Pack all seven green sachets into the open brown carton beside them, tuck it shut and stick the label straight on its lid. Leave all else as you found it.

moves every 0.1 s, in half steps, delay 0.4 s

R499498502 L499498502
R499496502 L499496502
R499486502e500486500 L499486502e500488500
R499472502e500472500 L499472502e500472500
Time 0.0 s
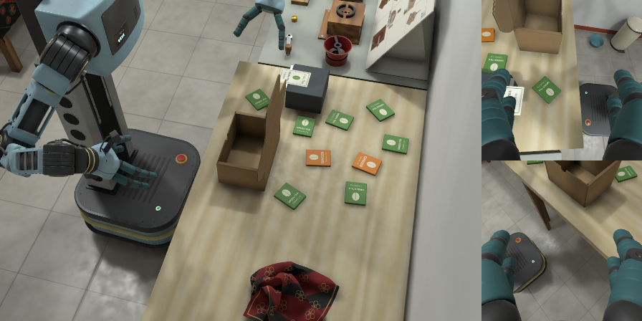C554 R430782458558567546555509417111t519434631i519566631m481566631r481434631e347787472 L508778564468563429405483527112t519566631i519434631m481434631r481566631e477776652

R499456502e500456500 L497456503e500456500
R497442503e501448498 L497444503e501448498
R497432503e502442494 L497434503e503442497
R499436502e501442496 L499436502e503442497
R499438502e501442496 L499438502e501442498
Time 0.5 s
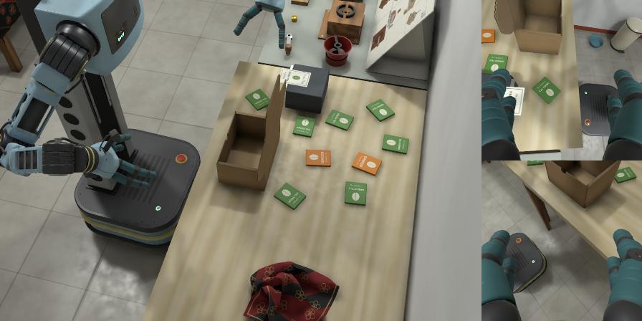C554 R430780458558567546555509417111t519434631i519566631m481566631r481434631e347785472 L508776563468563429405483527112t519566631i519434631m481434631r481566631e477774651

R499442502e501444498 L499442502e501444498
R499442502e501444498 L499442502e501444498
R499442502e501444498 L499444502e500444500
R499444502e500444500 L499444502e500444500
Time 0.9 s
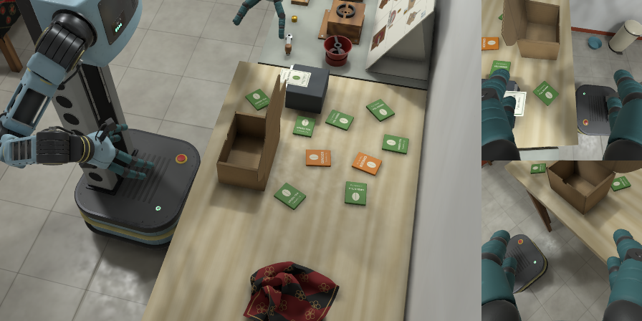C554 R430771458558567546555509417111t519434631i519566631m481566631r481434631e347776471 L508768564468563429405483527112t519566631i519434631m481434631r481566631e477765651

R499446502e499444502 L499446502e500444500
R497444503e500444500 L499442502e500444500
R497444503e500444500 L497444503e500446500
R497444503e500446500 L497444503e500446500
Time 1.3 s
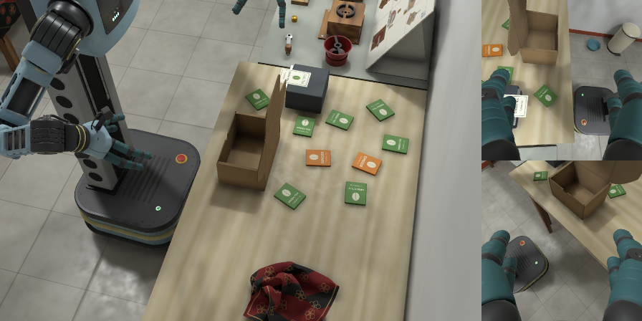C554 R430760458558567546555509417111t519434631i519566631m481566631r481434631e348767471 L508757564468563429405483527112t519566631i519434631m481434631r481566631e477756651

R499446502e500446500 L497448503e500448500
R499454502e500448503 L499454502e497450500
R499464502e498456506 L499466502e497458500
L499480502
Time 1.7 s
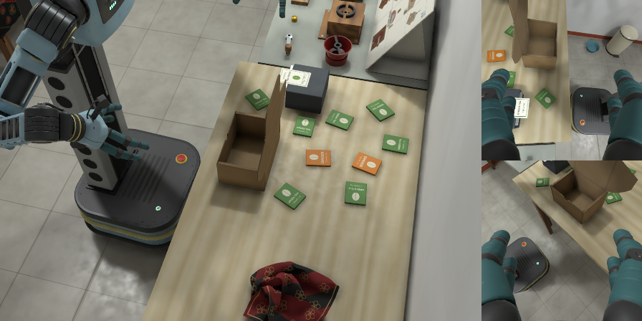C554 R430751458558567546555509417111t519434631i519566631m481566631r481434631e347757471 L508748564468563429405483527112t519566631i519434631m481434631r481566631e477746651

hold
hold
hold
hold
